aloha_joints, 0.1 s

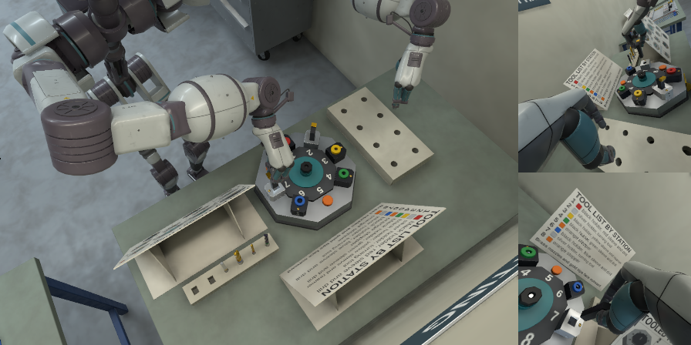R joints 138 11 -118 108 72 -89 111, 675 52 214, -3 -25 -97, 95 -32 5, 2, tips 22 41 153, 25 72 155, 9 56 79. L joints 92 64 -54 74 106 -78 -54, 773 506 232, 1 -1 -100, -50 86 -1, 24, tips 22 -27 153, 22 -89 155, 8 -54 92. Torso joints 453. Base. Camera 1031 -276 1164, -37 28 -89, 71 70 -7
[1.605, 1.109, -0.937, 1.290, 1.848, -1.369, -0.948, 0.20, 0.022, -0.027, 0.153, 0.022, -0.089, 0.155, 0.008, -0.054, 0.092, 2.416, 0.188, -2.051, 1.881, 1.262, -1.556, 1.932, 0.02, 0.022, 0.041, 0.153, 0.025, 0.072, 0.155, 0.009, 0.056, 0.079, 0.453, 0.000, 0.000, 0.000]

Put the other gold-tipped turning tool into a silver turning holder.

[1.605, 1.109, -0.937, 1.290, 1.847, -1.369, -0.948, 0.20, 0.022, -0.027, 0.153, 0.023, -0.089, 0.155, 0.008, -0.054, 0.093, 2.400, 0.176, -2.057, 1.901, 1.218, -1.527, 1.898, 0.00, 0.024, 0.052, 0.150, 0.026, 0.062, 0.152, 0.009, 0.055, 0.079, 0.453, 0.000, 0.000, 0.000]
